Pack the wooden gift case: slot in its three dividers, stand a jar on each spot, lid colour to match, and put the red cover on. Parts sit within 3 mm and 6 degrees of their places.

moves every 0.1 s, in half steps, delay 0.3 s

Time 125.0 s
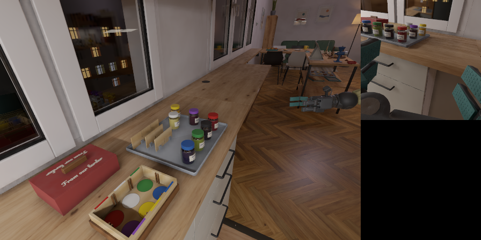C528 R642592455401507509510520597112e783524390

hold
B505500504
B519500512
R494502500 B533501522
B541501528
R492500498 B540501526
B530501519
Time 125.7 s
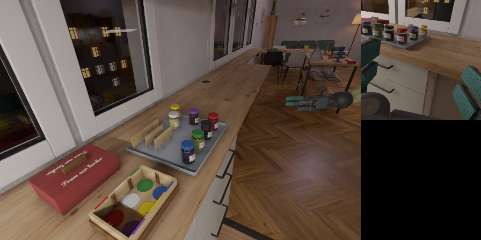C528 R629591458400507505506520598112e772524397

R506496498 B515500509
hold
hold
hold
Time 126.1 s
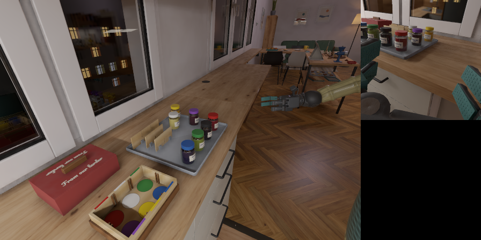C528 R606592461400507499501520598112e753524409

hold
hold
hold
hold
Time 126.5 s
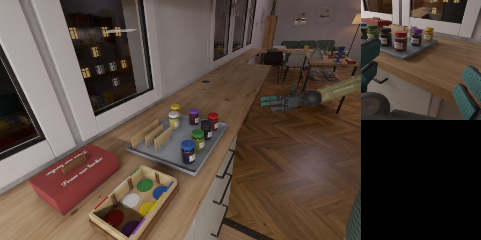C528 R606592461400507499501520598112e753524409

hold
R488494497504502500500
R472490494508504502500
R445482489514504503500
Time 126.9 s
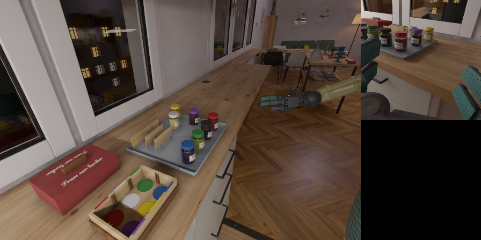C528 R606592461400507499501520598112e753524409

R425474484520506503500
R413470477522506499500
R406468471522504497500
R404468467522502495500
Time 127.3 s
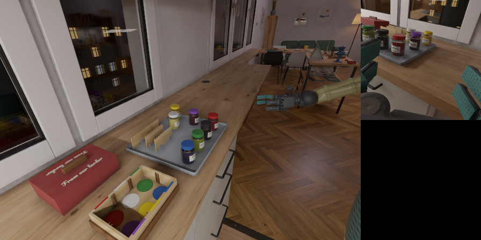C528 R595588458400505503504510599112e754536412

R404470467520500493460
R404472465518498491460
R404472463515498489460
R404474461515496487460
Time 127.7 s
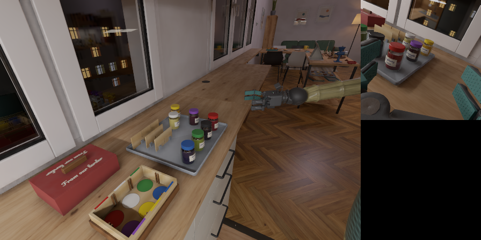C528 R575581452400508506505493600110e748556424

R404474461513494487476
R402476462513492485500
R402478463513492483500
R404480463511490481500
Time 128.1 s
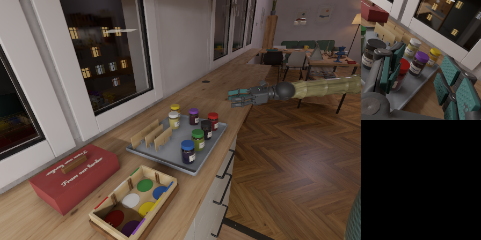C528 R553575443401516504501481598045e731563444

R404482463509488481500
R402486463509486479500
R400488466509486479500
R400492468507484480500
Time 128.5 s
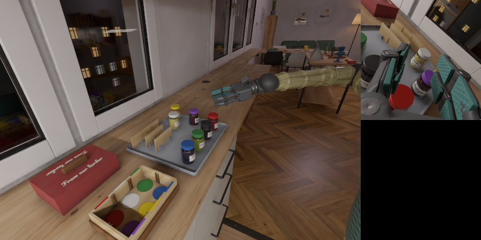C528 R532571435404529498490473596045e705557462

R400494468507482478500
R400498472507480476500
R400502474505478476500
R405508477505476476500
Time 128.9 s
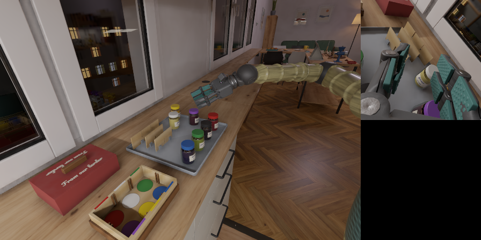C528 R510569428412546488473471592045e674558474

R407510481505474476500
R411516487503474476500
R413520491503474476500e378502495
R418524497501474478500
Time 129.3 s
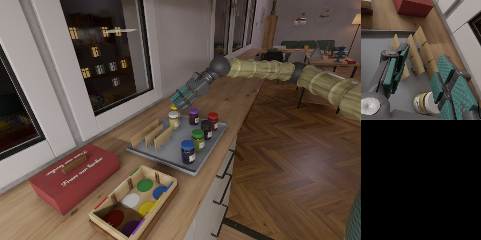C528 R488571422426562474450475583045e643557478

R422530500501474478500
R426532504501474480500
R430534506501472480500
R438536508499472482500
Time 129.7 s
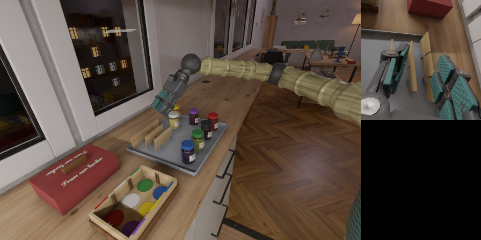C528 R470577421445574461430486570046e616557475

R446534509499476484500
R462524508499484488500
R478514505500490494500
R490506503
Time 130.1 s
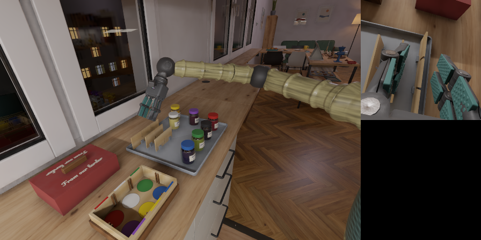C528 R456584423466580451416497554045e594558468

R498500500502500500500
hold
hold
hold
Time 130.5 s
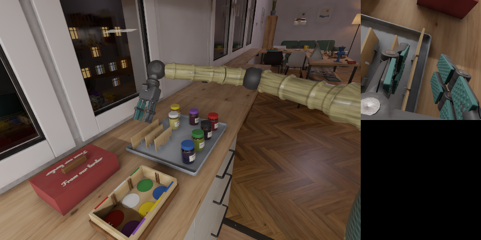C528 R453586424471581449413500550045e588558466

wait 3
R500506496
R502518492500500500472
R504534492500498500500
R504544494e504524502
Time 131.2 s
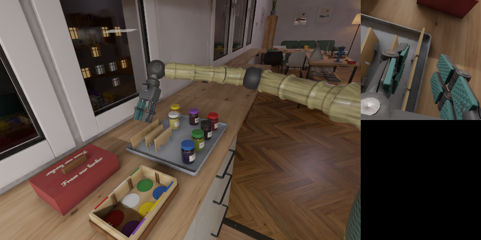C528 R453586424471581449413500550045e588558466

R502546496e500528500
R500542498e500520500
R500530498
R502522498
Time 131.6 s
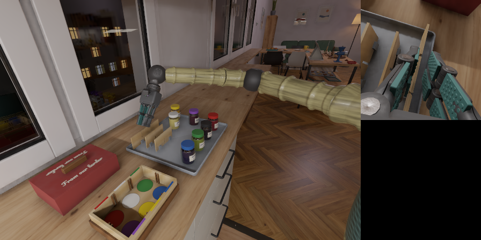C528 R453595422471581449413500549017e589563466

R500506500
hold
R500500498
R500500498500500500483
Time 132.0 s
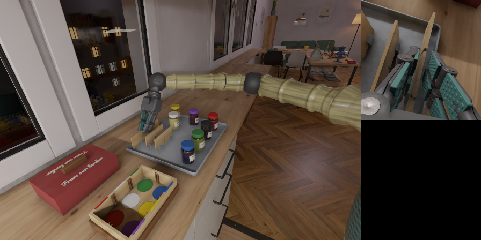C528 R453601422471581449413500549017e590565466

hold
hold
hold
hold
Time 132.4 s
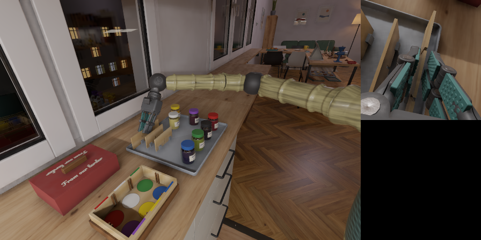C528 R453601422471581449413500549004e590565466

hold
R500486498
R500470498
R502450492
R501438480
R503438452502500498500
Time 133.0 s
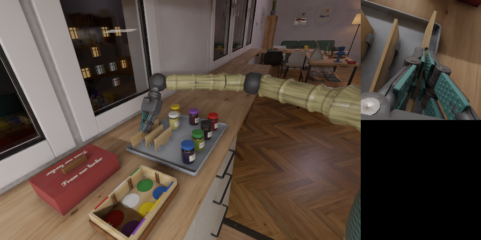C528 R453599422471581449413500549003e589564466

R506442424
R507456407
R509468403502500500500e481486491
R508478399e477494489
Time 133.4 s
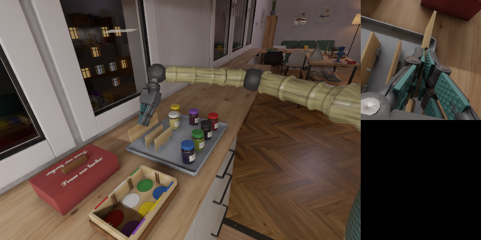C528 R454587415472582450413500549003e588557466

R508484397500498498500
R508490395500498498500
R508494397502500498500
R508496397
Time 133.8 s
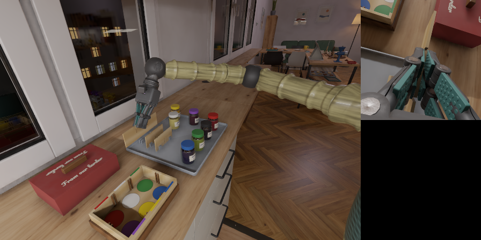C528 R456580394472582451413499549003e583554463

R508498397
R508500397e461496476
R508504397502500498500e456496472
R508510397
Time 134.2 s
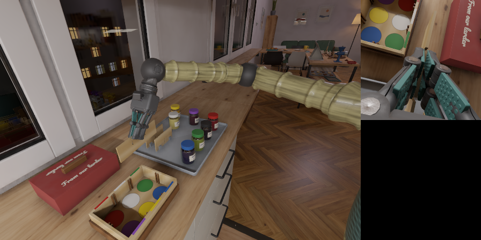C528 R458579371473583452413500549003e575551459

R508512399
R509516405502498500500
R507518417
R505518444500500500500
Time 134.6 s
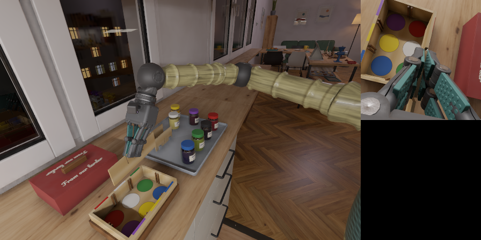C528 R460581348474584453413500549003e565550452

R502516470
R501508490
hold
hold
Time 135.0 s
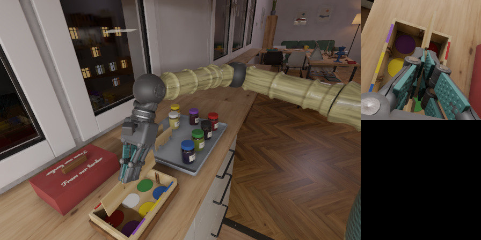C528 R462585333474585454413500549003e559549447

R504506500
R506514502502500502500e504510504
R506518502e504512504
R502516500500502500500e502512504
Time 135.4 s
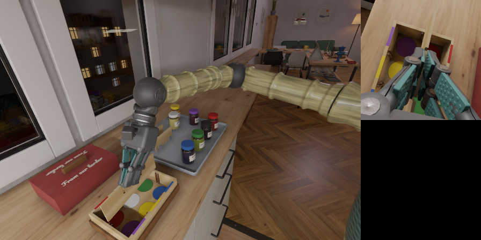C528 R462586332474585453413500549003e559549447

R498510498
R498508494
R498508494
R500506498
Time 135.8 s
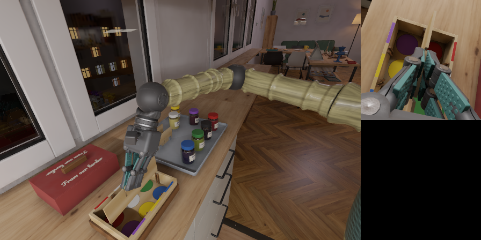C528 R463589332473585454413499550003e559551448

R500508500
R498510500
R498512500
R502512500498500502500
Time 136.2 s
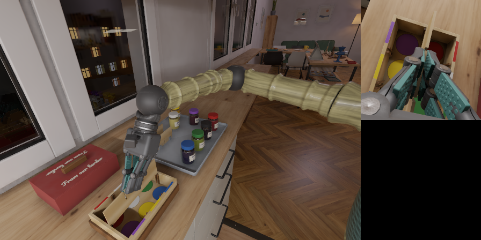C528 R463591331473585454413499550003e559552447

R502516500496500502500
R502520502494500502500
R502524502494500502500
R502524502496500502500
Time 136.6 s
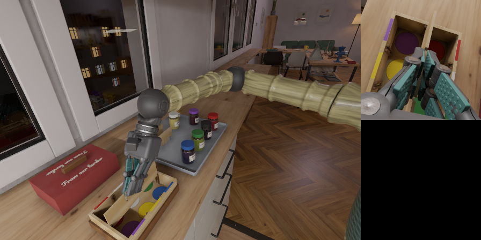C528 R463594332472584453413499549003e560554448

R502522500498500502500
R502518500498500502500
R500510500
R500506500
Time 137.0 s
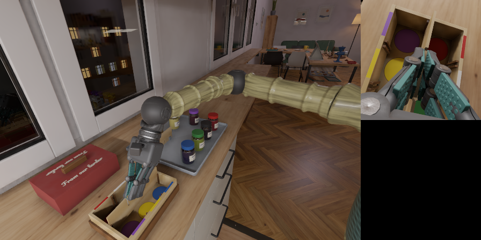C528 R463599332471582450413499549003e562558450

hold
hold
R500502500500500500510
R500502500500500500509
hold
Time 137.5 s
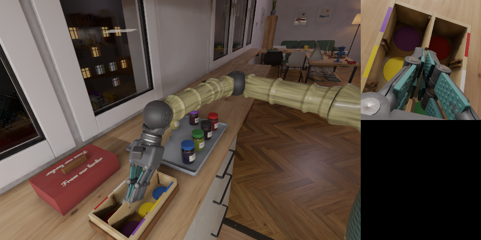C528 R463601332470581450413499549003e562559450

R500498498
R500496498
R500486500
R500474500
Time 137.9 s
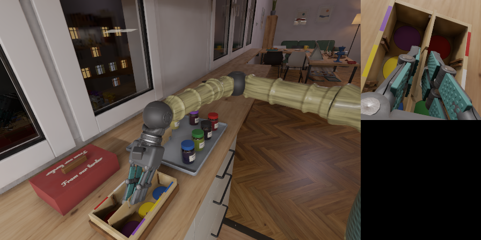C528 R463601332470581450413499549015e562559450

R500460500
R502454506
R508460530e519488513
R511468555500500500530e536498526
